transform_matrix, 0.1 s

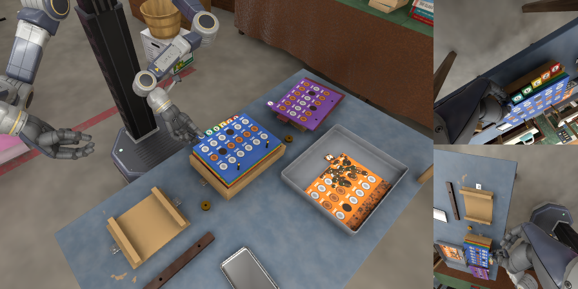R 536 -353 213, 49 85 -20, -10 -18 -98, 19, tips 15 30 124, 24 64 125, 6 64 125, -10 40 66, -22 40 59. L 607 -62 72, 98 18 -1, 1 -1 100, 0, tips 14 -42 123, 23 -56 125, 7 -56 124, -10 -43 56, -22 -42 51. Base. Camera 1064 -380 727, -47 40 -79, 66 75 -2
right matrix: 0.869 -0.100 0.485 0.536 -0.495 -0.176 0.851 -0.353 0.000 -0.979 -0.203 0.213; gripper: 0.019; thumb: 0.015 0.030 0.124; index: 0.024 0.064 0.125; middle: 0.006 0.064 0.125; ring: -0.010 0.040 0.066; little: -0.022 0.040 0.059
left matrix: -0.179 0.012 0.984 0.607 0.984 -0.014 0.179 -0.062 0.016 1.000 -0.010 0.072; gripper: 0.000; thumb: 0.014 -0.042 0.123; index: 0.023 -0.056 0.125; middle: 0.007 -0.056 0.124; ring: -0.010 -0.043 0.056; little: -0.022 -0.042 0.051
base: 0.000 0.000 0.000

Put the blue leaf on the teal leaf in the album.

right matrix: 0.869 -0.100 0.485 0.536 -0.495 -0.177 0.850 -0.353 0.001 -0.979 -0.204 0.213; thumb: 0.015 0.029 0.124; index: 0.024 0.065 0.125; middle: 0.007 0.064 0.125
left matrix: -0.179 0.044 0.983 0.608 0.984 -0.008 0.179 -0.061 0.016 0.999 -0.042 0.073; thumb: 0.014 -0.041 0.123; index: 0.023 -0.057 0.125; middle: 0.007 -0.057 0.124; ring: -0.011 -0.043 0.056; little: -0.022 -0.041 0.051
